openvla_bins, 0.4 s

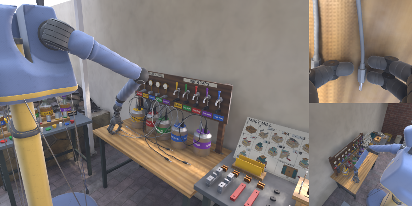R -378 282 1834, -17 91 37, -61 20 -77, 22, tips 0 -23 159, 15 21 159, -15 22 160. Base. Camera 845, 2 -95 -31

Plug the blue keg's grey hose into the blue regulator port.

128 128 128 128 128 128 24 128 132 128 128 125 128 128 124 128 128 128 128
